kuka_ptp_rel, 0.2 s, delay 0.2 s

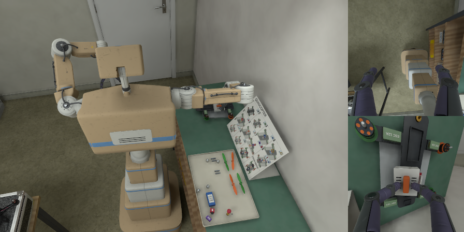R joints 76 94 -108 101 -34 -6 91, 322 -571 85, 40 0 -91, 91 2 40, 22, tips 0 -20 146, 0 19 147. L joints 125 13 -117 100 -65 30 -94, 383 144 279, 0 0 -100, 0 -100 0, 126, tips 0 75 146, 0 -74 147. Torso joints 618. Base. Camera -796 -147 1293, 66 -6 -75, -10 -99 -1

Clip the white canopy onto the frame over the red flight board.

R: PTP_REL {A1 -0.09, A2 -0.14, A3 -0.09, A4 -0.14, A5 0.18, A6 0.02, A7 0.01}
R: GRIP(13.9)
R: SET_thumb({thumb_x 0.0, thumb_y 4.3, thumb_z -0.3})
R: SET_index({index_x 0.0, index_y -4.8, index_z 0.3})
